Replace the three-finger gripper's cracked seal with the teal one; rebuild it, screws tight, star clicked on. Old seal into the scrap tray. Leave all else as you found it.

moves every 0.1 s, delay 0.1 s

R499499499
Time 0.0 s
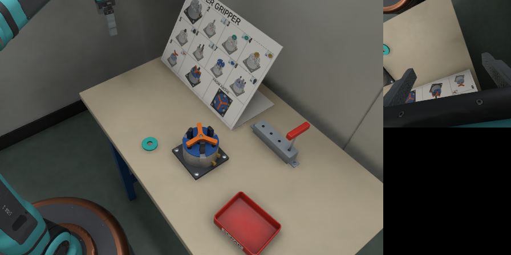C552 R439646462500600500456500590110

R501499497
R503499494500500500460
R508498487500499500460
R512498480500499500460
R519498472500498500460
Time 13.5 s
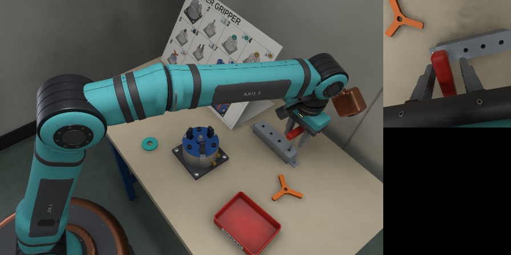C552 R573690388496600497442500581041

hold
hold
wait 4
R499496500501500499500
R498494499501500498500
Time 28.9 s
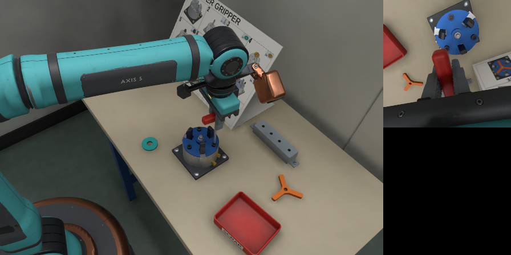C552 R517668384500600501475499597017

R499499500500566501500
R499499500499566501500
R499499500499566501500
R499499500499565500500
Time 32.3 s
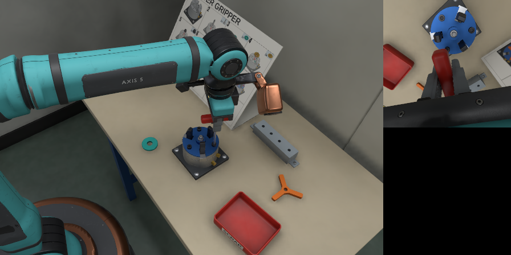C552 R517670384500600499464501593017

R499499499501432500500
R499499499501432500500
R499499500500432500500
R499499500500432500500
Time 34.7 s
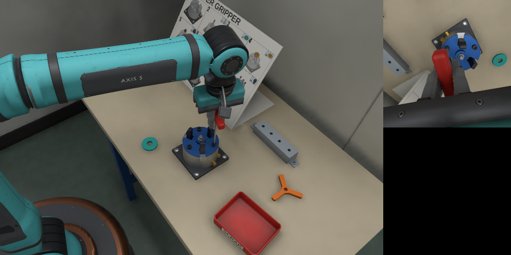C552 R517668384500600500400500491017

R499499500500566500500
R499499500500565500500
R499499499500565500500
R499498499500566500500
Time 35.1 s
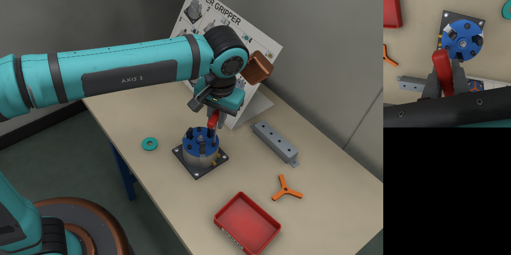C552 R517668384499600500424499565017

R499499499500566500500
R499499500499566500500
R499499500499566500500
R499499500499566500500
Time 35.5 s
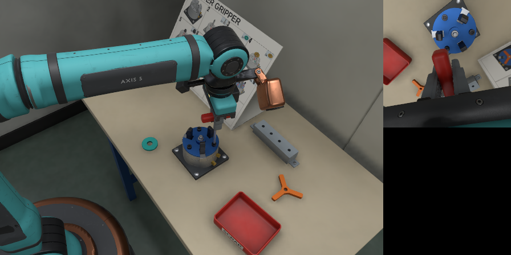C552 R517668384500600501495499600017

R499499500500566500500
R498498500500565500500
R499498500500565500500
R499498500500566501500
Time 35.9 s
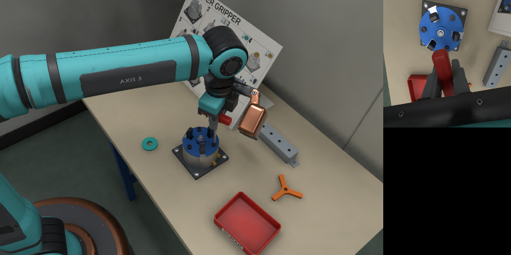C552 R517668384500600501568499573017

R499499500500566501500
R499499499500566501500
R499499499500566501500
R499499500500566501500
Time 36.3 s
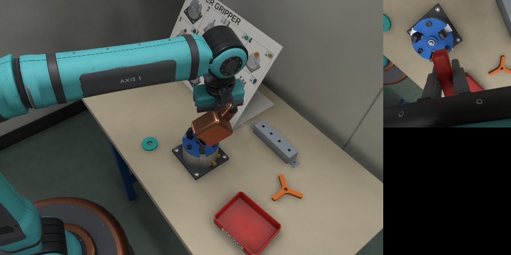C552 R517668384500600500600500502017

R499499500500555500500
R499499500500534500500
hold
hold
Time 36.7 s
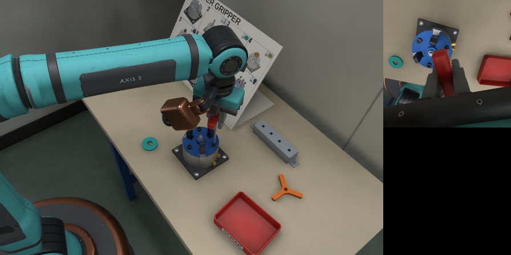C552 R517668384500600500589500453017

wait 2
R499499500500501500500
R499501500
R499503500
R499505500500499500500
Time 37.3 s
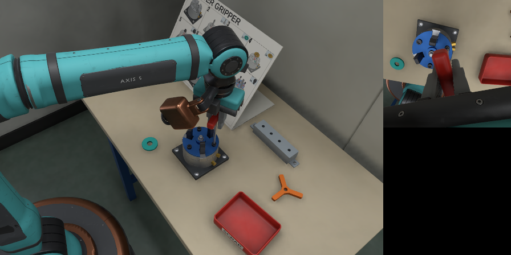C552 R517668384500600500588500452017

R499503500500492500500
R499501500500483500500
R499499499500465500500
R499499499500448500500
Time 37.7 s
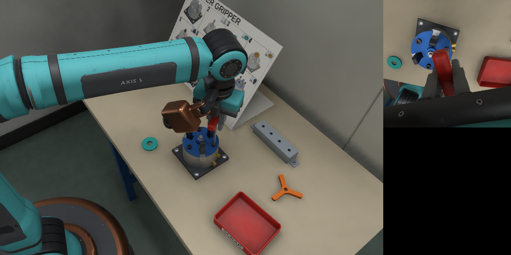C552 R517670384500600500593500464017

R499499500500437500500
R499499500499433500500
R499499500499432499500
R499499500500432499500
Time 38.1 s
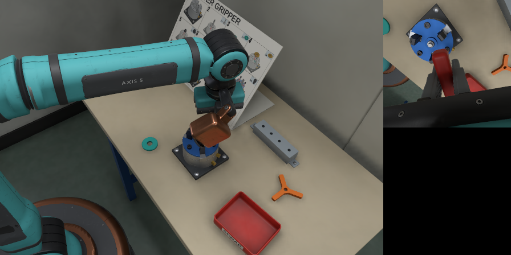C552 R517670384499600500593501537017

R499499499500432499500
R499499499500432499500
R499499500500432500500
R499499500500432500500
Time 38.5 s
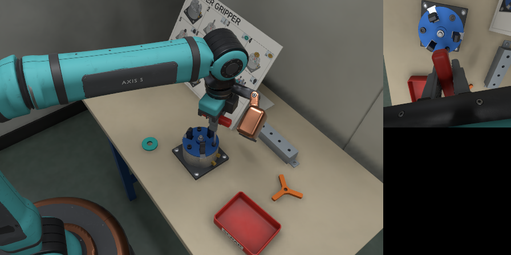C552 R517670384500600500535500594017

R499499500500432500500
R499499499501432499500
R499499499501432499500
R499499500501432500500
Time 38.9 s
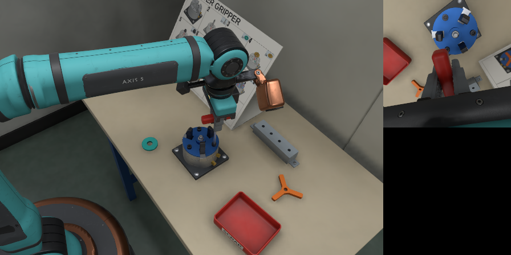C552 R517670384500600500454500589017

R499499500500432500500
R499499500500432500500
R499499500501432500500
R499499500500432500500
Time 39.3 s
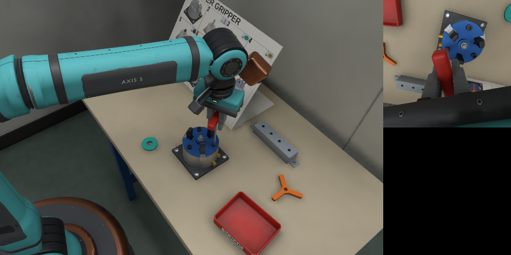C552 R517670384500600500403500526017

R499499500500432500500
R499499500500432500500
R499499500500433501500
R499499500500433501500
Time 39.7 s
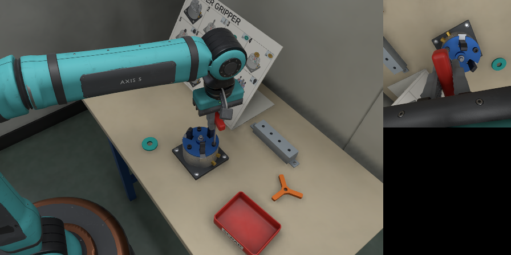C552 R517670384501600500416501446017

R499499500500432501500
R499499500500432500500
R499499500500433500500
R499497500500453500500
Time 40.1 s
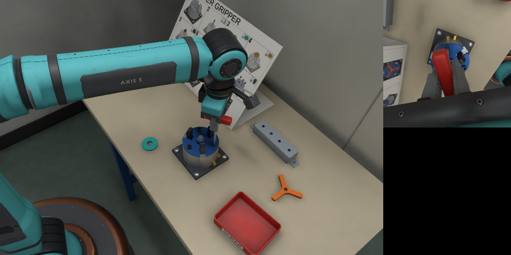C552 R517670384501600500483500402017

R499494500500480500500
R499492500500515500500
R499492500500541500500
R499496500500558500500
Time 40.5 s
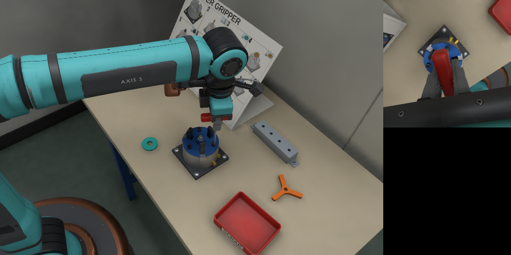C552 R517668384500600500500500400017

R499499500500564500500
R499499499501565500500
R498499499501565500500
R499498499501566500500
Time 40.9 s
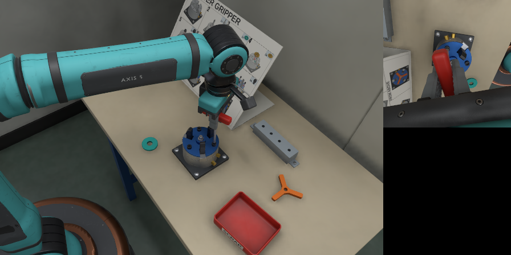C552 R517668384500600500430500428017

R499499500500566500500
R499499500500566500500
R499499500500566499500
R499498500500566499500
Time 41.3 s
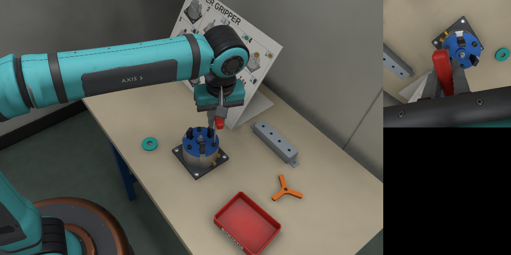C552 R517668384499600500400499501017

R499498500500566499500
R499499499500565500500
R499499499500565500500
R499499499500566500500
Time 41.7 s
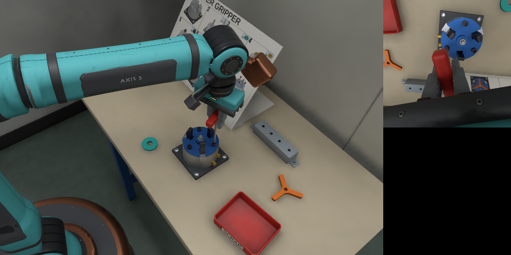C552 R517668384500600501431499572017

R499498500500566500500
R499498500500566500500
R499499500500566501500
R499499500500566501500
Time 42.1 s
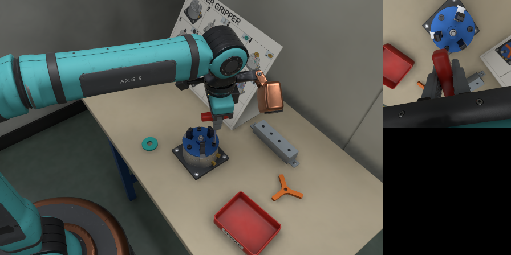C552 R517668384500600501504499600017

R499499500500566501500
R499499500499565501500
R499499499499565501500
R499499500500566501500
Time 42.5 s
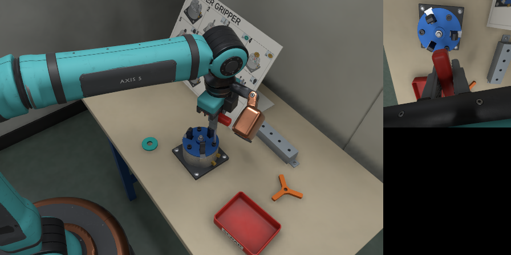C552 R517668384500600501575500566017

R499498500500566500500
R498498500500566500500
R499499500500566501500
R499499500500556501500
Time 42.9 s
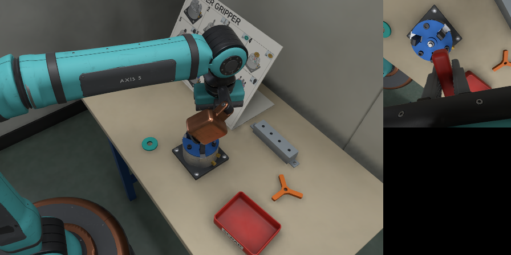C552 R517668384501600500600499492017

R499499500500535501500
hold
hold
hold
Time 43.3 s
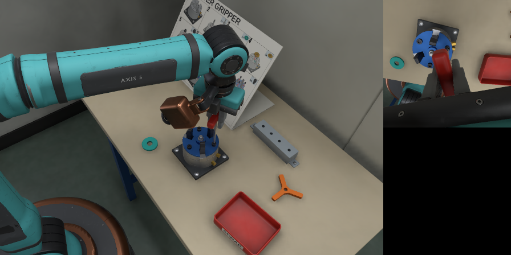C552 R516668384500600500588500453017

hold
R500500499
R500501500
R500503500
R499504500500499499500
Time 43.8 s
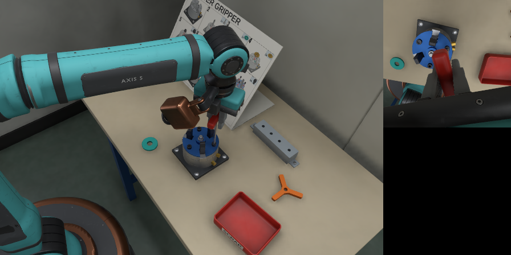C552 R517668384500600500588500453017

R499503500500493499500
R499501499500483499500
R499499500500465500500
R499499500500449500500
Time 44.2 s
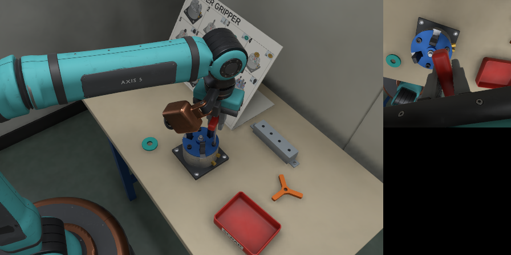C552 R517670384500600500595500470017

R499499500500438500500
R499499500500435499500
R499499500500434499500
R499499500500433499500
